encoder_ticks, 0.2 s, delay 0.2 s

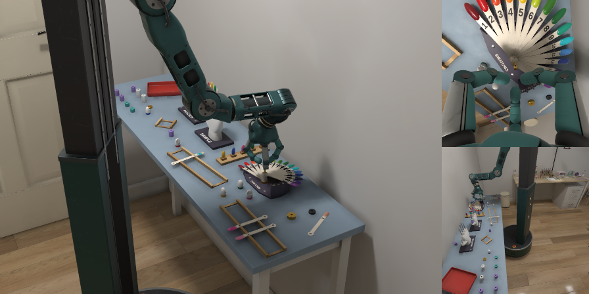R joints -31 15 71 29 -107 55, 359 218 861, 8 -2 -100, 93 -36 8, 20, tips 0 -19 136, 16 9 136, -16 9 136. Torso joints 837. Base. Camera 444 -1397 1870, -12 85 -50, 99 13 -1
1696,2220,2853,2379,832,2676,20,0,-19,136,16,9,136,-16,9,136,837,0,0,2048

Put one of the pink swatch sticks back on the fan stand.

1735,2080,3057,2068,766,2099,20,0,-19,136,16,9,136,-16,9,136,837,0,0,2048
